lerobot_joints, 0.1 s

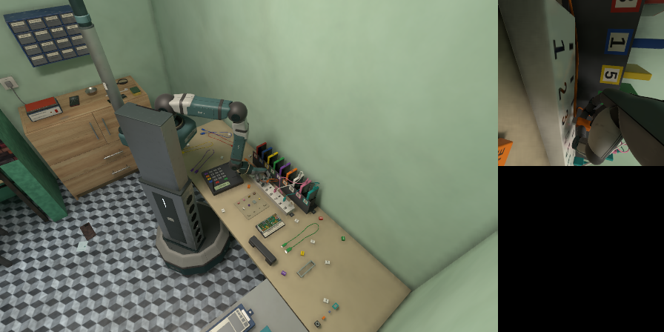R joints 75 84 104 -74 -59, 175 -511 42, -34 -71 -62, 85 -52 12, 1, tips 14 36 104, 19 60 107, 6 45 63. Torso joints 806. Base. Camera -798 -753 1249, 64 24 -73, 37 -93 1
{"j1.pos": 75.0, "j2.pos": 84.4, "j3.pos": 104.4, "j4.pos": -73.9, "j5.pos": -58.8, "grip.pos": 1, "thumb_x.pos": 14.5, "thumb_y.pos": 36.4, "thumb_z.pos": 104.4, "index_x.pos": 19.2, "index_y.pos": 59.5, "index_z.pos": 107.0, "middle_x.pos": 6.1, "middle_y.pos": 44.9, "middle_z.pos": 63.0, "t1.pos": 806.2, "forward.pos": 0.0, "left.pos": 0.0, "turn_left.pos": 0.0}

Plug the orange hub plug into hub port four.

{"j1.pos": 75.1, "j2.pos": 84.9, "j3.pos": 104.1, "j4.pos": -74.1, "j5.pos": -58.9, "grip.pos": 0, "thumb_x.pos": 20.8, "thumb_y.pos": 57.8, "thumb_z.pos": 91.0, "index_x.pos": 22.4, "index_y.pos": 38.2, "index_z.pos": 92.9, "middle_x.pos": 6.6, "middle_y.pos": 45.3, "middle_z.pos": 63.5, "t1.pos": 806.0, "forward.pos": 0.0, "left.pos": 0.0, "turn_left.pos": 0.0}
